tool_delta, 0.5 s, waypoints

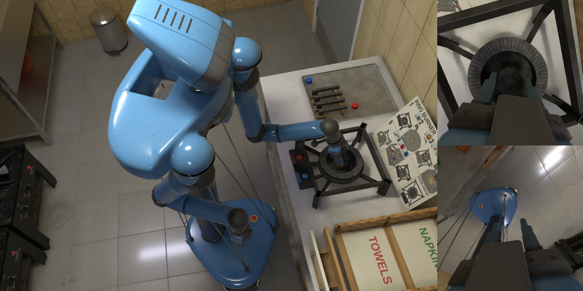R -95 1608 576, 0 100 0, -37 0 -93, 44. L 364 1590 930, 32 94 -10, -31 0 -95, 57. Base. Camera 1716, -10 83 54, 99 12 0

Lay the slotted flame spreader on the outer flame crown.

R500500500 L498501508500500500490 B500500500
